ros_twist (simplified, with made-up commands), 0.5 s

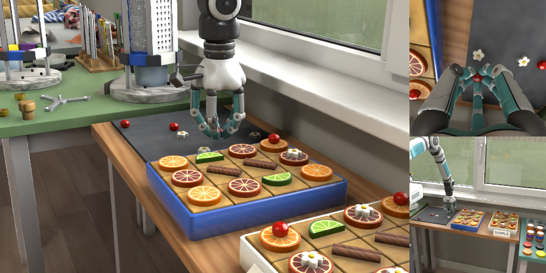R 634 -65 51, 0 0 -100, 68 73 0, 16, tips 0 -16 147, 15 -5 147, 9 13 147, -10 13 147, -16 -5 147. Base. Camera 212 -940 400, 38 85 -35, 91 -41 -1

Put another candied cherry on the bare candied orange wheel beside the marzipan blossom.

twist: {linear: {x: 0.017, y: -0.084, z: 0.072}, angular: {x: 0.00, y: 0.00, z: 0.00}}
gripper: {position: 0.001}
thumb: {thumb_x: 0.000, thumb_y: 0.000, thumb_z: 0.000}
index: {index_x: 0.000, index_y: 0.000, index_z: 0.000}
middle: {middle_x: 0.000, middle_y: 0.000, middle_z: 0.000}
ring: {ring_x: 0.000, ring_y: 0.000, ring_z: 0.000}
little: {little_x: 0.000, little_y: 0.000, little_z: 0.000}
cmd_vel: {linear: {x: 0.000, y: 0.000}, angular: {z: 0.000}}
